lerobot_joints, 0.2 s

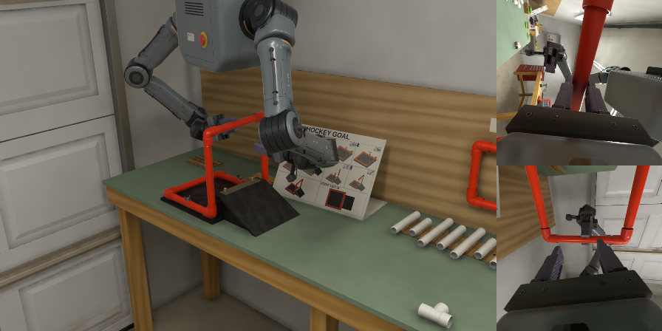R joints -29 36 -19 108 -67 27 -21, 118 -56 300, -11 99 -1, -98 -11 -15, 64. L joints -46 32 -11 104 -68 51 -121, 79 98 337, 23 -93 30, -8 29 95, 26. Torso joints 768. Base. Camera -766 -1515 873, 45 82 -36, 87 -50 -4
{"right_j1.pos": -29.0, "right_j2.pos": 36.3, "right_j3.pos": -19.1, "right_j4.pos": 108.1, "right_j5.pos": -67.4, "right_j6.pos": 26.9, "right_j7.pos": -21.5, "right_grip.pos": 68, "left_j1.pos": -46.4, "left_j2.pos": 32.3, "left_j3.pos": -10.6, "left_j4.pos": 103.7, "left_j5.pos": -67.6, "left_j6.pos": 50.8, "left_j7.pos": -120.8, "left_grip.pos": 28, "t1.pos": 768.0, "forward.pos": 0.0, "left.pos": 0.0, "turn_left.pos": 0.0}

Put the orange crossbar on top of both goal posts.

{"right_j1.pos": -29.0, "right_j2.pos": 36.3, "right_j3.pos": -19.1, "right_j4.pos": 108.1, "right_j5.pos": -67.4, "right_j6.pos": 26.9, "right_j7.pos": -21.5, "right_grip.pos": 68, "left_j1.pos": -45.6, "left_j2.pos": 32.4, "left_j3.pos": -11.5, "left_j4.pos": 102.4, "left_j5.pos": -67.7, "left_j6.pos": 51.2, "left_j7.pos": -121.4, "left_grip.pos": 0, "t1.pos": 768.1, "forward.pos": -0.1, "left.pos": -0.1, "turn_left.pos": 0.0}
